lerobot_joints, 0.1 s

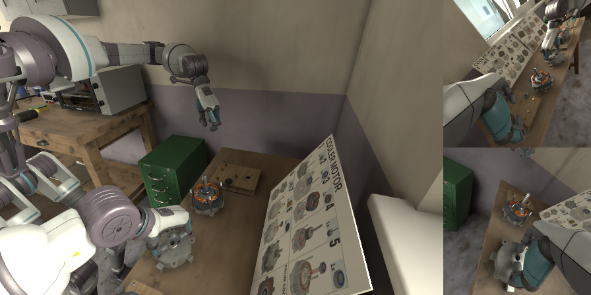R joints 66 49 -61 120 59 -61 -1, 569 -78 33, -2 -4 -100, 47 88 -4, 13, tips 25 34 134, 26 80 136, 8 54 93. L joints 43 85 -25 130 81 -51 2, 539 328 193, -1 0 -100, -76 64 1, 18, tips 24 -31 133, 25 -85 135, 9 -54 93. Torso joints 458. Base. Camera 811 -359 535, -27 82 -51, 96 28 -4
{"right_j1.pos": 66.3, "right_j2.pos": 49.4, "right_j3.pos": -60.9, "right_j4.pos": 120.4, "right_j5.pos": 59.0, "right_j6.pos": -60.6, "right_j7.pos": -0.9, "right_grip.pos": 11, "right_thumb_x.pos": 24.6, "right_thumb_y.pos": 34.2, "right_thumb_z.pos": 133.6, "right_index_x.pos": 26.2, "right_index_y.pos": 80.4, "right_index_z.pos": 135.6, "right_middle_x.pos": 8.3, "right_middle_y.pos": 54.4, "right_middle_z.pos": 93.1, "left_j1.pos": 43.2, "left_j2.pos": 85.2, "left_j3.pos": -24.7, "left_j4.pos": 130.1, "left_j5.pos": 80.9, "left_j6.pos": -51.2, "left_j7.pos": 2.4, "left_grip.pos": 15, "left_thumb_x.pos": 24.3, "left_thumb_y.pos": -31.0, "left_thumb_z.pos": 133.4, "left_index_x.pos": 25.3, "left_index_y.pos": -85.2, "left_index_z.pos": 134.9, "left_middle_x.pos": 8.6, "left_middle_y.pos": -54.3, "left_middle_z.pos": 92.9, "t1.pos": 457.5, "forward.pos": 0.0, "left.pos": 0.0, "turn_left.pos": 0.0}

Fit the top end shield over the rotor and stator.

{"right_j1.pos": 66.3, "right_j2.pos": 49.4, "right_j3.pos": -60.8, "right_j4.pos": 120.4, "right_j5.pos": 59.1, "right_j6.pos": -60.6, "right_j7.pos": -0.9, "right_grip.pos": 8, "right_thumb_x.pos": 24.5, "right_thumb_y.pos": 34.5, "right_thumb_z.pos": 133.1, "right_index_x.pos": 26.6, "right_index_y.pos": 76.2, "right_index_z.pos": 135.6, "right_middle_x.pos": 8.1, "right_middle_y.pos": 54.4, "right_middle_z.pos": 92.9, "left_j1.pos": 43.2, "left_j2.pos": 85.2, "left_j3.pos": -24.7, "left_j4.pos": 130.1, "left_j5.pos": 80.8, "left_j6.pos": -51.2, "left_j7.pos": 2.4, "left_grip.pos": 15, "left_thumb_x.pos": 24.4, "left_thumb_y.pos": -31.0, "left_thumb_z.pos": 133.4, "left_index_x.pos": 25.0, "left_index_y.pos": -85.0, "left_index_z.pos": 135.7, "left_middle_x.pos": 8.6, "left_middle_y.pos": -53.8, "left_middle_z.pos": 92.2, "t1.pos": 457.5, "forward.pos": 0.1, "left.pos": -0.1, "turn_left.pos": 0.0}
